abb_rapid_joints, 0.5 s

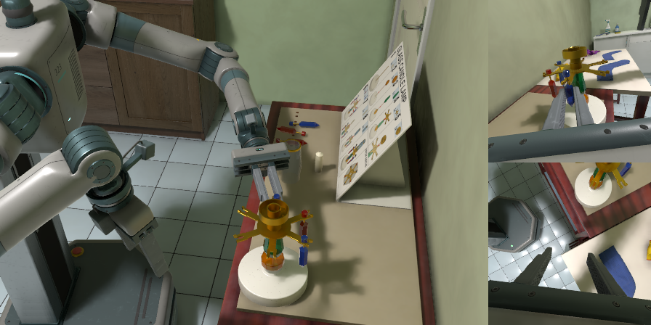R joints 115 95 -89 122 -74 102 -14, 387 -508 245, 14 15 -98, 71 -71 -1, 75. L joints 67 10 -82 91 59 -16 8, 622 -290 149, 23 -95 -21, -97 -23 0, 17. Torso joints 645. Camera 592 -1168 988, -3 78 -63, 100 2 -2
T_ROB_R: MoveAbsJ [115.4,94.9,-88.7,122.2,-73.7,102.1,-14.1], vmax, fine, tool0;
T_ROB_R: g_MoveTo 75.3;
T_ROB_L: MoveAbsJ [66.6,9.9,-82.0,91.0,58.9,-15.7,8.0], vmax, fine, tool0;
T_ROB_L: g_MoveTo 17.1;
Set_torso [645.2];

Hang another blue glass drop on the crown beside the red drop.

T_ROB_L: MoveAbsJ [73.0,8.0,-90.5,84.1,69.7,-7.2,3.6], vmax, fine, tool0;
T_ROB_L: g_MoveTo 13.4;
